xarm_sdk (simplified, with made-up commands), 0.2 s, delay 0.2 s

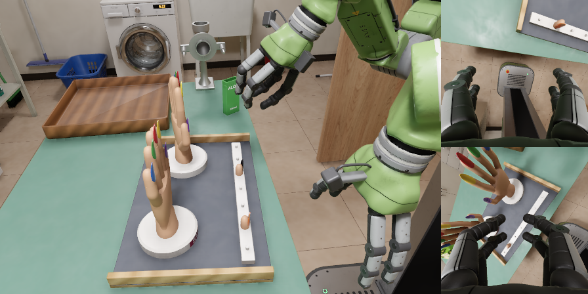R 441 -96 1082, 50 -14 -85, -78 -49 -38, 29, tips 19 -22 146, 18 23 147, -18 22 146, -18 -22 146. L 339 167 987, 14 -10 -99, 14 -98 12, 126, tips 18 74 147, 18 -74 147, -18 -74 147, -18 74 147. Base. Camera 543 454 1366, -5 -81 -59, -100 8 -3
right.set_servo_cartesian([441.3, -95.8, 1081.8, -156.1, -21.1, -66.9])
right.set_gripper_position(195)
right.move_thumb(18.9, -22.1, 146.2)
right.move_index(18.4, 22.7, 146.7)
right.move_middle(-18.4, 22.3, 146.2)
right.move_ring(-18.4, -22.3, 146.5)
left.set_servo_cartesian([338.6, 167.0, 987.1, 173.1, -6.9, 8.9])
left.set_gripper_position(850)
left.move_thumb(18.4, 74.0, 146.6)
left.move_index(18.4, -74.1, 146.5)
left.move_middle(-18.4, -74.1, 146.5)
left.move_ring(-18.4, 74.1, 146.5)
base.move(0.0, 0.0, 0.0)

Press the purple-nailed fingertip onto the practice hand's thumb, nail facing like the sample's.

right.set_servo_cartesian([437.9, -97.3, 1080.4, -155.8, -21.7, -67.2])
right.set_gripper_position(194)
right.move_thumb(18.9, -22.6, 146.4)
right.move_middle(-18.4, 21.5, 146.2)
right.move_ring(-18.4, -21.7, 146.6)
left.set_servo_cartesian([338.6, 167.1, 987.0, 173.1, -6.9, 9.0])
base.move(-0.1, -0.1, 0.0)
